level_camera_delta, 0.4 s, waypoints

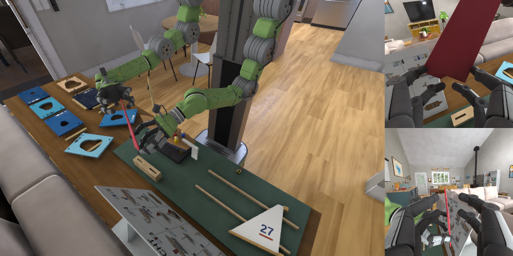R -244 354 482, 51 -18 -84, -85 0 -52, 37, tips 18 -26 147, 18 27 147, -18 26 146, -18 -26 146. L -184 478 406, -77 36 -53, -52 14 84, 79, tips 19 47 146, 18 -48 146, -18 -14 143, -18 14 143. Base. Camera 1452, 0 70 72, 100 1 0

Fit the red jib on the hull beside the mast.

R500550500501500500501i500500500m500500501r500500500 L500500500500500500485t500486499i500521498m500500500r500500500 B500500500
